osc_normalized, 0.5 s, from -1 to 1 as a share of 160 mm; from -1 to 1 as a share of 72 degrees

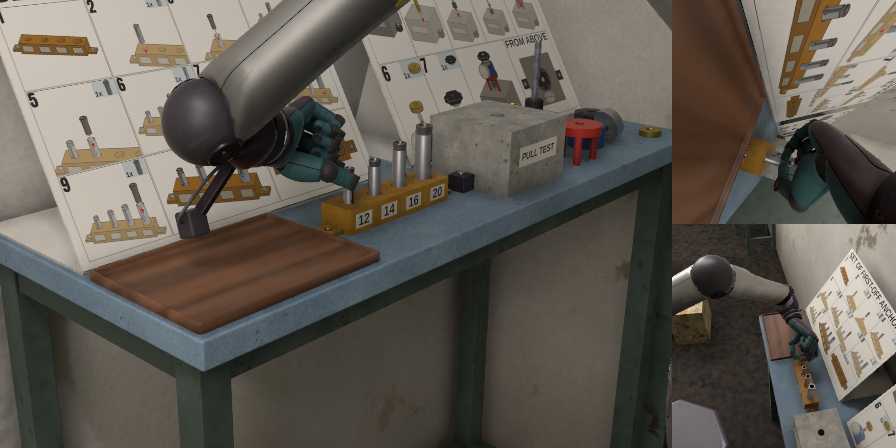R 542 -230 54, -61 -65 -46, 71 -70 5, 0, tips 17 35 106, 19 54 108, 7 45 65, -10 42 58, -22 41 52. Camera 87 649 364, 45 -82 -34, -88 -48 0

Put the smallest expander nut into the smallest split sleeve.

[0.000, 0.000, 0.000, 0.000, 0.000, 0.000, 0.65, 0.000, -0.071, 0.006, -0.009, 0.080, 0.003, -0.006, -0.003, 0.034, 0.000, -0.015, 0.024, 0.001, -0.010, 0.018]
